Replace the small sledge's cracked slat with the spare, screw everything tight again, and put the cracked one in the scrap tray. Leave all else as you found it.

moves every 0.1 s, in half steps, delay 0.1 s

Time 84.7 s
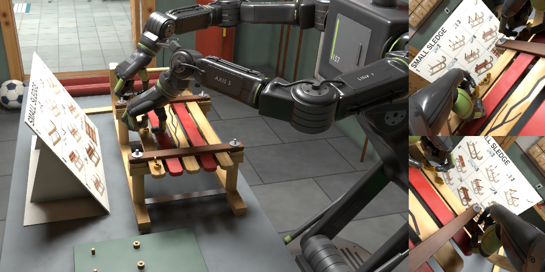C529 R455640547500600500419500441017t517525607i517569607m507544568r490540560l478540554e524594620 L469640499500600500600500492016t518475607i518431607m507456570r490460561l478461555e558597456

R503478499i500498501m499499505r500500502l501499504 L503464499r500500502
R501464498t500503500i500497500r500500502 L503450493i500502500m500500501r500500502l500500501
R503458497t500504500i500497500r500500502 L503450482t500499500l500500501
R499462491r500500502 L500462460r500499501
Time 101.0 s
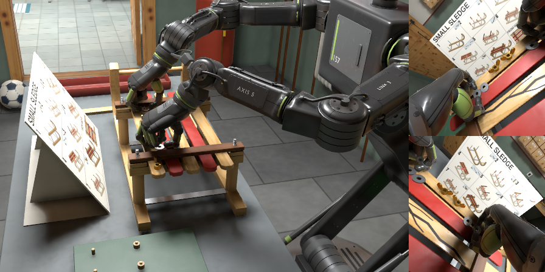C529 R466640530500600500409500459010t518529607i518563607m507545563r490542556l478542551e522593610 L479640480500600500599500512011t518471607i518437608m506455562r490457556l478458551e568598442

Rt499492501i498512500m500499506r501497503l501497503 Lt499510501i498488500m500501506r500504504l501503503
Ri498510500m500500506r500499506l501498505 Lt499509501i498490500r500501505l500501504
Rt500498499i499506500m500500506r500500504 L502500501t499505500m500500506r500501503l500501503
R502488501m500500505r500499503l500500502 L502490501t499503499i499497500m500500506r500499504l501501505
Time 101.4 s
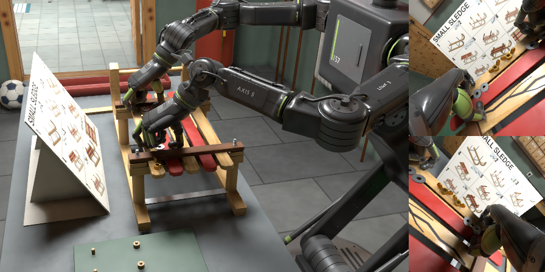C529 R466640530500600500409500459024t517520607i516576607m507544569r490540561l479539555e522593610 L479640480499600500599501512027t517482607i516424607m506456568r490459560l478460554e568598442

R502470501m500500504r500500502l500500502 L502470501i499499500r500500504
R504458501500492500500t499501500i500498500r500500502 L504456501500508500500t500498499i500503500m500500503l501500504
R509460505499482502500i500496500r500500502 L511458500500518500500t500497500i500504500r500500502
R512470509499472502500t500501500r500500502l501500502 L514470497500528500500t501497500
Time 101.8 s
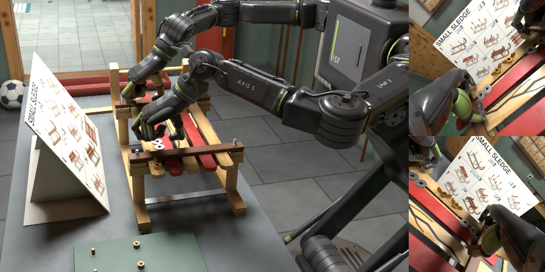C529 R466634530500600500411500455025t516520606i516576607m507544574r490540564l478539557e522591610 L479634480500600500600500508027t516482606i516424607m506456574r490459564l479461559e568596441

R511482511500468500500 L514482497500534500500i500502500r500501501
R511490511501466498500i500499500 L514490497500534500500t500499500
R511496511498464499500r500500501l500500501e504500517 L514496497500534500500r500501501e511498487
R511498511498464499500 L516496498500536500500e511500489
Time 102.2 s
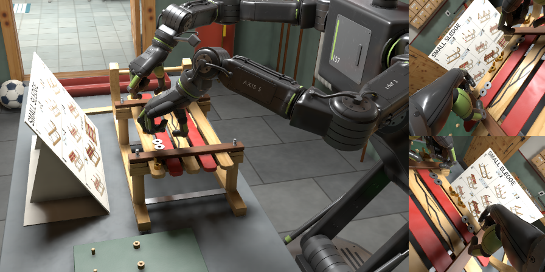C529 R468631532500600500425500434023t517521606i516574607m507544574r490540566l479539559e522590615 L482631479500600500599500483023t517479606i516427607m506456574r490460566l479461560e571595438

R510496512500466500500 L516496497502536501500e507502492
R513498511500466500500 L516500498502534501500
R511498511500464500500 L515498495500534500500
R511500511500464500500 L517498496500536500500
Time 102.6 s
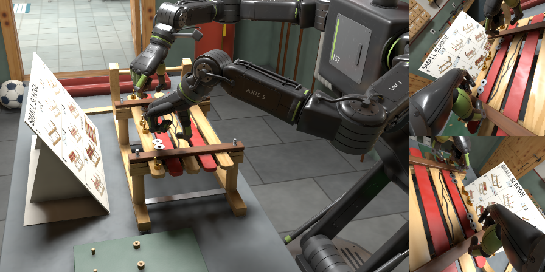C529 R471631535499600500448500415023t517521606i516573607m507544574r490540566l479539560e524591619 L485631479500600500589500454023t516479606i517427607m506456574r490460566l479461560e574596435

R514500509501464498500 L516498497500536500500
R514500509501464498500 L516498498500534500500
R512498509498466499500 L516498497500534500500
R513498511500466500500 L516498497500534500500
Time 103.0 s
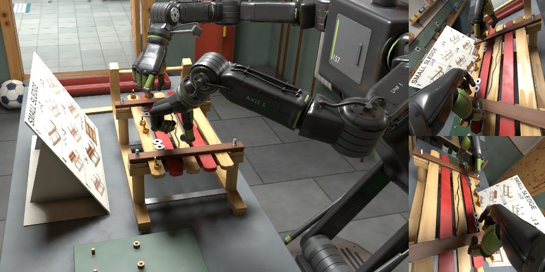C529 R472631536500600500469500405023t517521606i516573607m507544574r490540566l479539560e524593619 L488631478500600500576500435023t516479606i517427607m506456574r490460566l479461560e574597435

R513498511500464500500 L516498497500536500500
R511498511500464500500 L514498497500536500500
R511498511500466500500 L514500497500534500500
R513498511500466500500 L516498497500534500500
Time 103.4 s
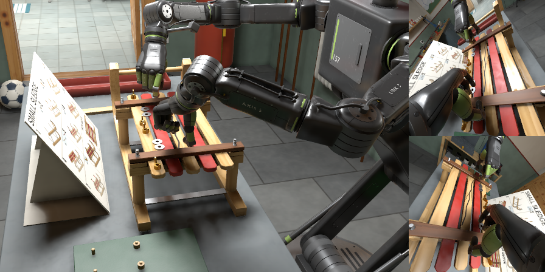C529 R475631539500600500499500400023t517521606i516573607m507544574r490540566l479539560e523595617 L491632477500600500553500415023t516479606i517427607m506456574r490460566l479461560e573598437

R514498509500464500500 L516498497500536500500
R512500509500466500500 L516498497500534500500
R512500509501470498500 L514498497500530500500
R508498507501480498500 L510498497500520500500
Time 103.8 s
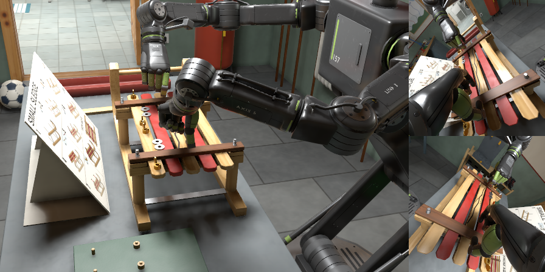C529 R477631541500600500525500403023t517521606i516573607m507544574r490540566l479539560e523595613 L494632476499600500530501404023t516479606i517427607m506456574r490460566l479461560e570598439

R505496504500492500500 L506498500500508500500
hold
hold
hold
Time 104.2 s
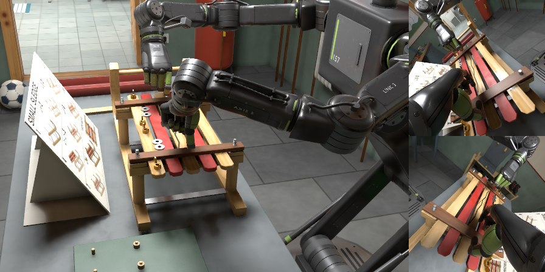C529 R477631541500600500528500404023t517521606i516573607m507544574r490540566l479539560e522595613 L495632476499600500526501403023t516479606i517427607m506456574r490460566l479461560e570598440

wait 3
R501520503 L503518497
R499540504e501512498 L504538495e503510499
R499542504 L501542496e502512501
R499530502 L501532498
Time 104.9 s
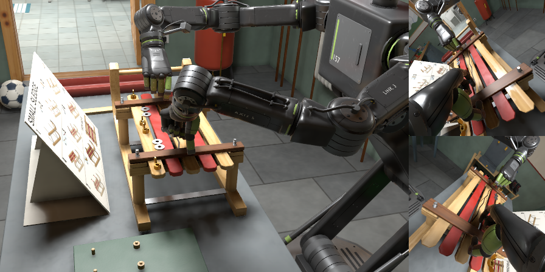C529 R477637542500600500528500404023t517521606i516573607m507544574r490540566l479539560e523597613 L495637475500600500526500403023t516479606i517427607m506456574r490460566l479461560e571600439

R502518501 L504518501
hold
R504502501i500500501 L504500500498500499500
L502500501
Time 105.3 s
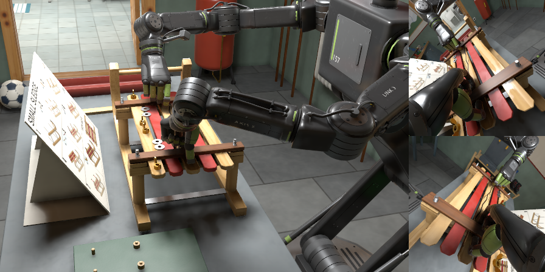C529 R476640542500600499528499404022t517521606i517573607m507544574r490540566l479539560e523598613 L495641475499600500526500403023t516479606i517427607m506456574r490460566l479461560e571601439

Rt500505500i500496501 Lt501495500i501504501
hold
Ri501496501 Li501504501
R503502503502500501500t501502500i501496501 Lt500498500i500505500
